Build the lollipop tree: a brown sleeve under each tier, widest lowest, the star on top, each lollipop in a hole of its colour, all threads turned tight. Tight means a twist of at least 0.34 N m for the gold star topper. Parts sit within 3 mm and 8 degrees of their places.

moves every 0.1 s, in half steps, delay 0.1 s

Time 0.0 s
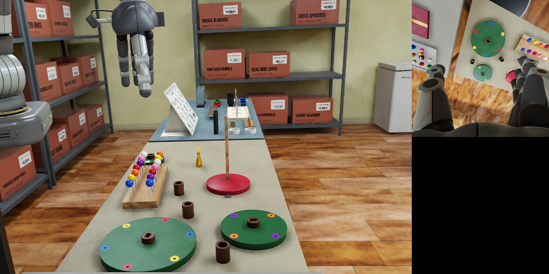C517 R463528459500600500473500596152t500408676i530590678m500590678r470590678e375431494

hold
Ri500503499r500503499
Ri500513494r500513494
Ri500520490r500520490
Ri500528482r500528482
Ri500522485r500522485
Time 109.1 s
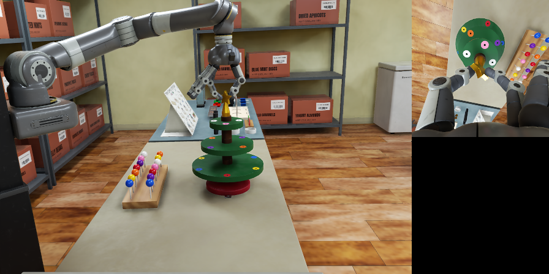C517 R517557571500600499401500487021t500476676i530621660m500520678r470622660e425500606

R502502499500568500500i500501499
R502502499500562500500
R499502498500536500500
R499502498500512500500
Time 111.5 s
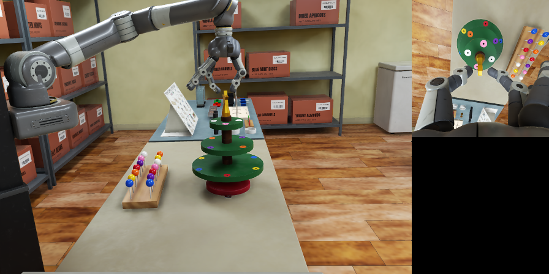C517 R517550570500600500403500477032t500471676i530624657m500527678r470624658e425493603

R500498500500396500500
R500500500500396500500e490452477
R500500500500396500500r500502498
R500500500500396500500
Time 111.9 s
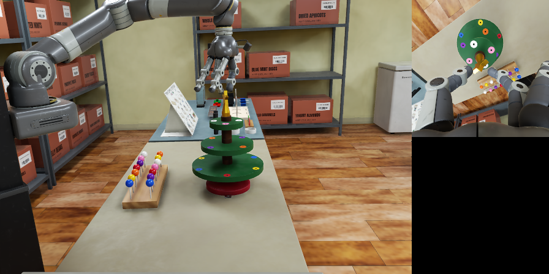C517 R517550570500600500450500413033t500471676i530624657m500527678r470623659e422481598

R498498501500394500500e494456472
R500498500500394500500i500500499
R500500500500396500500
R499500498500396500500i500501499
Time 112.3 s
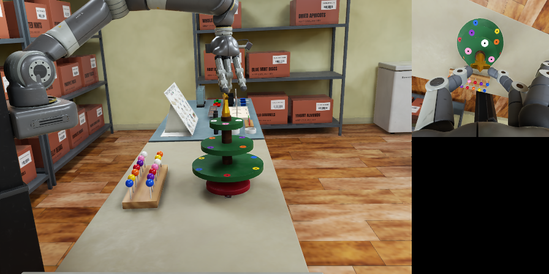C517 R517550571500600500530500405033t500471676i530624658m500527678r470623659e421471591

R499498498500396500500i500505496e497468467
R500498500500398500500i500505496
R500500503501418502500i500503497
R500500500500444500500
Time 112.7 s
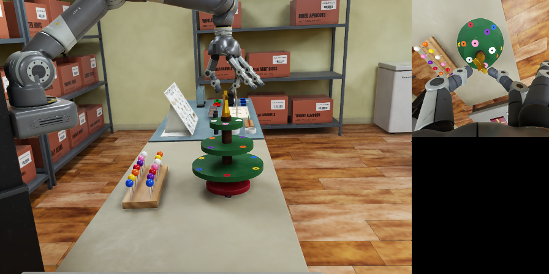C517 R517550571500600500590500456033t500471676i530625657m500527678r470623659e420463583

R500500500500470500500
hold
R500500500500500500500i500503497
hold
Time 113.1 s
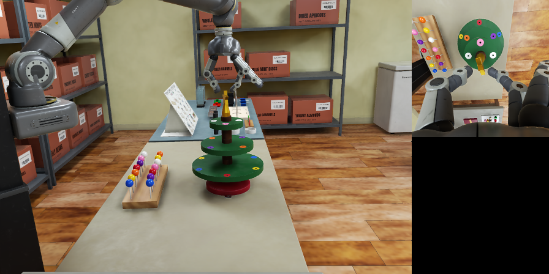C517 R517550571500600500598500483033t500471676i530622659m500527678r470623659e421461580

hold
Ri500504496
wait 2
R500510500t500502499i500502498m500496499r500501499
R500522500t500505499i500500499m500492498r500499501
R500528500501502502500t500502499i500502498m500497499r500502498
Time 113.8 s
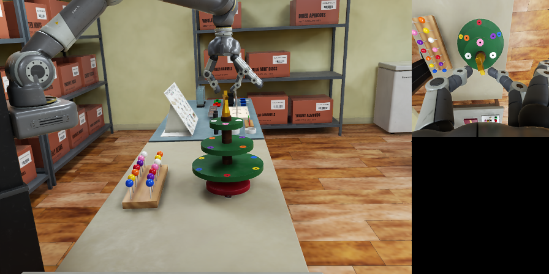C517 R517551571500600500598500482032t500471676i530622659m500526678r470623659e421461580

R500526500t500500501m500502501r500503497
R500516500t500499501i500503497m500504501r500503497
Ri500503497r500503497
Rr500504496
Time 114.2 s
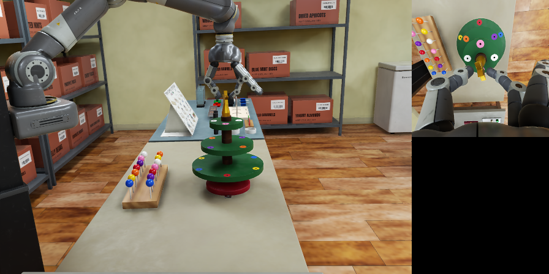C517 R517556571499600500598501481028t500473676i530620661m500524678r470622659e422463581

Ri500503497r500504496
R500500500500502500500t500503500i500507494m500497500r500503497
R500500500500518500500t500506499i500506495m500492498r500502498
R500500500498540501500t500502500i500507494m500498500r500503497e500516520
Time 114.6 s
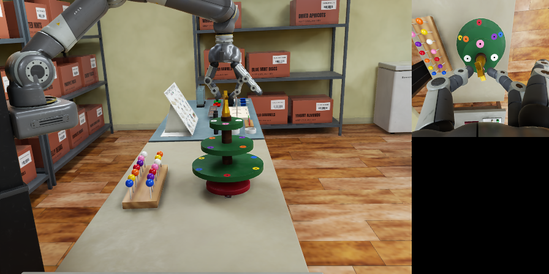C517 R517556571499600500598501479027t500473676i530619662m500524678r470622660e422463581

R500500500498568501500t500507498i500502498m500491497r500502498
R501500502500586500500t500499500i500502498m500502501r500505496
R500500500499584498500
R500500500499572498500m500502501r500504496
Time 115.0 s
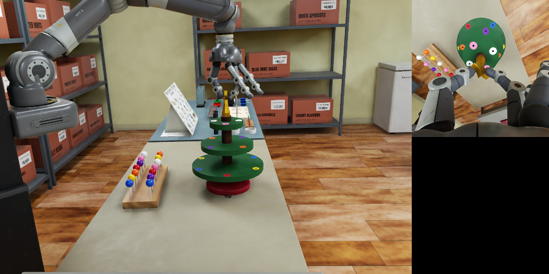C517 R517556571499600500573501431022t500476676i530624658m500521677r470622659e422467586

R500500500500568500500m500502501r500501499e501528527
R500500500500568500500
R500502500498568501500
R500502500498566501500
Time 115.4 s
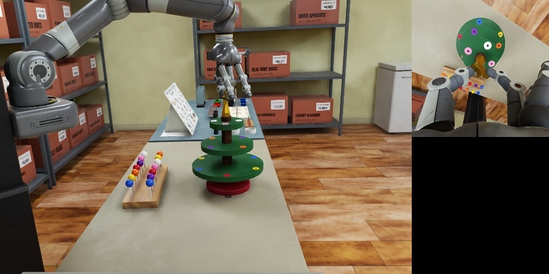C517 R517556571499600500529500404024t500475676i530625657m500522678r470625657e422473592

R500502500500552500500
R500500500500478500500 B500500500
hold
hold
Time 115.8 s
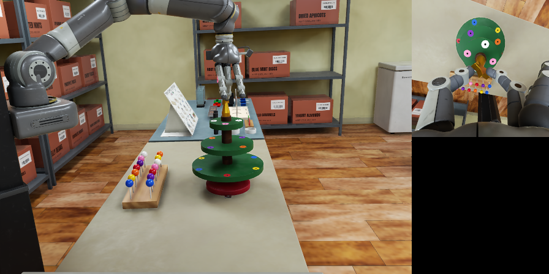C517 R517556571499600500521500402025t500475676i530625657m500523678r470625657e422475593

hold
Rm500499499
R500500500500508500500
R500500500500522500500
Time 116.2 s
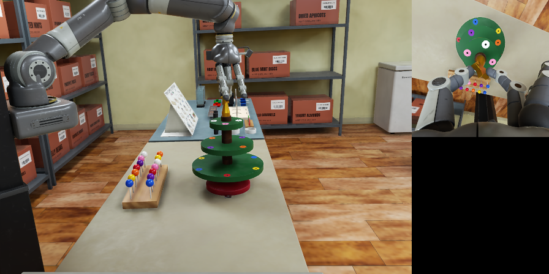C517 R517556571499600500520500402025t500475676i530625657m500523678r470625657e422474593

R500500500500530500500
R500500500500530500500t500501500m500499500
R500500500500524500500t500502499i500499501m500496499
Rt500507498i500495504m500489497r500496504
